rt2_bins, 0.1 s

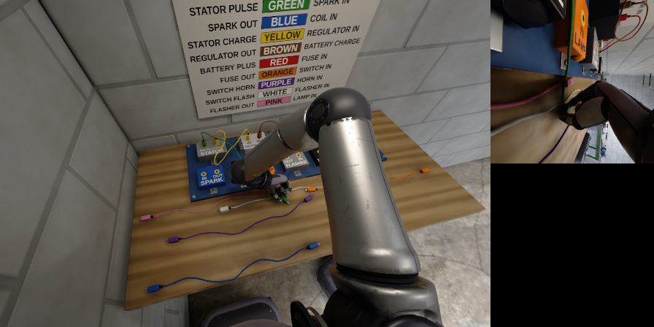R 417 -221 13, -47 -28 -84, 51 -86 0, 3, tips 12 27 104, 13 50 106, 5 37 59, -8 34 52. Base. Head -14 52. Camera 124 -20 612, 60 -15 -78, -25 -97 0

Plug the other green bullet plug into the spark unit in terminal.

0 128 128 136 128 128 128 255 128 128 128 128 128 128 128 128 127 128 128 127 128 128 128 128 128
